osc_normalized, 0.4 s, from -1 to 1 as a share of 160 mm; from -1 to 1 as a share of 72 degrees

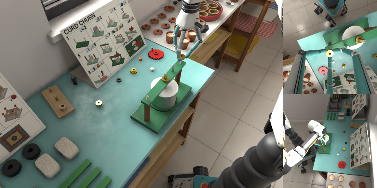R 299 -372 990, 0 0 -100, 98 19 0, 24, tips 0 -19 199, 16 9 199, -16 9 200. Base. Camera 370 333 1556, 9 -64 -76, -99 -14 0

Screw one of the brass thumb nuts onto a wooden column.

[0.001, -0.003, -0.061, 0.000, 0.000, 0.000, 0.90, 0.000, 0.000, 0.000, 0.000, 0.000, 0.000, 0.000, 0.000, 0.000, 0.000, 0.000, 0.000]
